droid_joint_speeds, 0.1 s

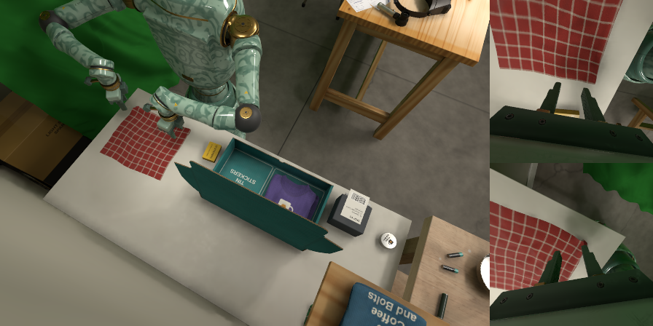R joints 89 42 -89 123 114 -109 -12, 406 -154 874, -1 -1 -100, -79 -61 1, 39. L joints 92 35 -92 118 113 -105 27, 414 113 873, 0 0 -100, -100 0 0, 40. Torso joints 267. Base. Camera 792 599 1864, -36 -17 -92, -46 89 2

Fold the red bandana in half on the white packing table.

[0.06, -0.06, -0.02, -0.29, 0.07, 0.08, 0.34, 0.65, 0.00, -0.06, 0.03, -0.22, 0.03, 0.00, -0.16, 0.64, 0.000, 0.000, 0.000, 0.00]
